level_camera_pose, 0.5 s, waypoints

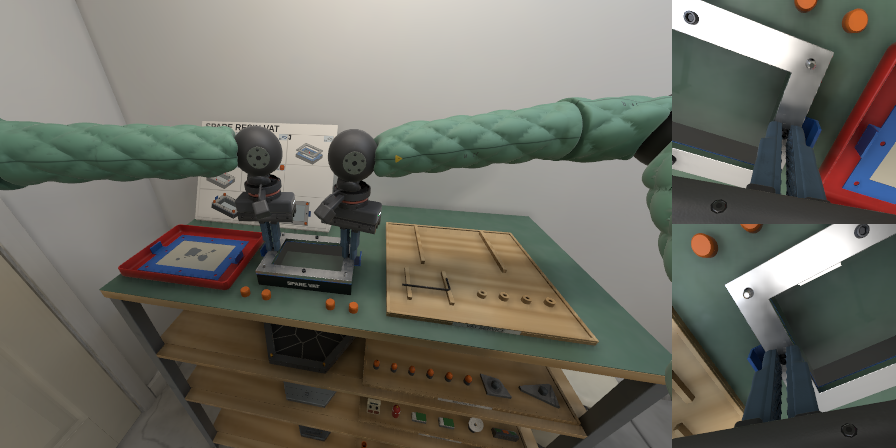R 30 325 423, 0 100 0, -92 0 38, 7. L -142 324 450, 0 100 0, -100 0 4, 6. Base. Camera 379, 0 51 86, 100 0 0
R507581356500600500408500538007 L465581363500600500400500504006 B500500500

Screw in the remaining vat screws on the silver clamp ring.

R508581356500600500489500599000 L465581362501600500456501590000
